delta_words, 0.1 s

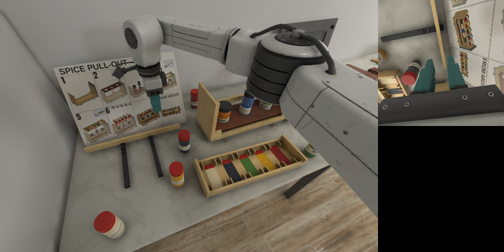R -117 344 434, 0 100 0, -35 0 94, 26. Base. Head -20 46. Camera 501, 0 72 69, 100 0 0

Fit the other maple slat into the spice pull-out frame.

R left 48 down 35 near 18 tipaway 0 B500500500 E500500
